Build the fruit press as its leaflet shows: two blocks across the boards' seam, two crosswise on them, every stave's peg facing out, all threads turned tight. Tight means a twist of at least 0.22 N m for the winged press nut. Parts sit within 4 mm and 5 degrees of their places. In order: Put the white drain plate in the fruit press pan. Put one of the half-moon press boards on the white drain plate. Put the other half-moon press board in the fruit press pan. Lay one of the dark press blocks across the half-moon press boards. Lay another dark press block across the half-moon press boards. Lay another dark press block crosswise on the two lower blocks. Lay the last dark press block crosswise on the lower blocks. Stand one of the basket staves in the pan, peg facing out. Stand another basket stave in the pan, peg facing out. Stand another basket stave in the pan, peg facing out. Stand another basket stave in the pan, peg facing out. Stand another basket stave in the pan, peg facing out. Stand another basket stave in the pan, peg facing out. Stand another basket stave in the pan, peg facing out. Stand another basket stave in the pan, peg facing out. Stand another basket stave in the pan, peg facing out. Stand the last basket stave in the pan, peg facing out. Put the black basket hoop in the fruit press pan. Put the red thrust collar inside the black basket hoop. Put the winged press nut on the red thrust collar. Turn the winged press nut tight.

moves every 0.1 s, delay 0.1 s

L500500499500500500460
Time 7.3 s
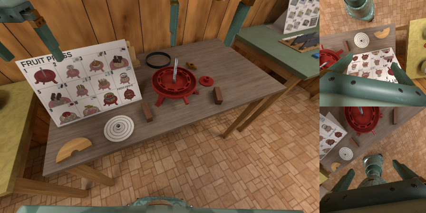C553 R522537321501600499600499498110e585493288 L427544317500600499400500502110e377510270

R504501498500508500500 L503509501502506500460
R509502497500519500500 L508524503506514500465
R514504495500531500500 L513539504510522499500
R517505494500539500500 L516548505513528497500
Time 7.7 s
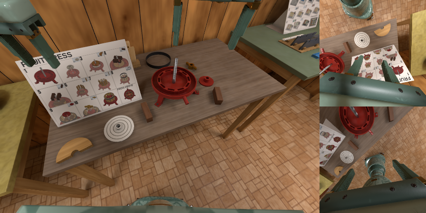C553 R525538320501600499598499480110e587494288 L429550318501600505401500515054e376513271

R519505494500543501500 L517552505514531495500
R520505494500544501500 L519554505513532494500
R520506494499544500500 L520554504512532492500
R520506494499544500500 L520554504512532491500
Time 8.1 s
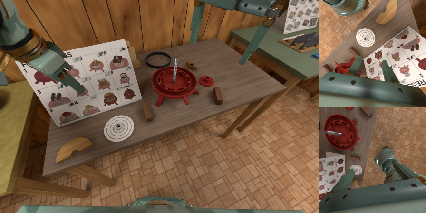C553 R532540318500600500569500427110e595497286 L437572320513597519417500555054e371529270

R520506493499545500500 L520554503511532489500
R520505493500545500500 L521554502510532488500
R520506494500544500500 L521554501509532488500
R520506494500544500500 L520554500507532487500
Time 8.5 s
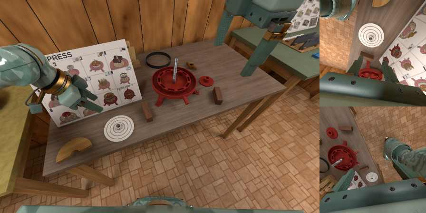C553 R541543315500600500511500401110e603500283 L445594322538590521450501586054e369543265

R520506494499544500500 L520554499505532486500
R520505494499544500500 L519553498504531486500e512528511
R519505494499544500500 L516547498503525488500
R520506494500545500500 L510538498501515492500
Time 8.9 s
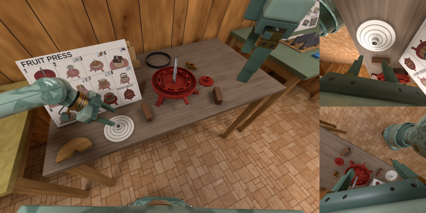C553 R549545313499600500450499413110e610504279 L453616321560580504492500600054e371555267

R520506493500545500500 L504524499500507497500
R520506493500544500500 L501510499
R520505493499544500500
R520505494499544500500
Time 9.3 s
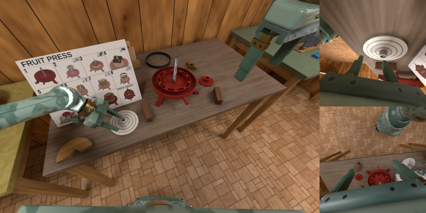C553 R557548310499600500408499461110e617509274 L455625321564577498502500600054e375561270

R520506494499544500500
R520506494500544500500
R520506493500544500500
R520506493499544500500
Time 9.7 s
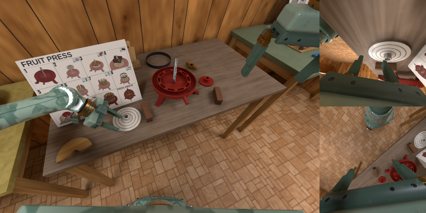C553 R565550308499600501403499523110e623514269 L455625321564577499502500600054e375561269

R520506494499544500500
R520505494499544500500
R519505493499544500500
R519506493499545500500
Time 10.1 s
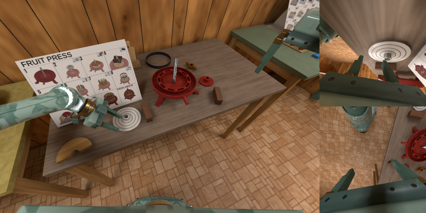C553 R574553306499600500436499577110e628519263 L455625321564577499502500600054e375561269

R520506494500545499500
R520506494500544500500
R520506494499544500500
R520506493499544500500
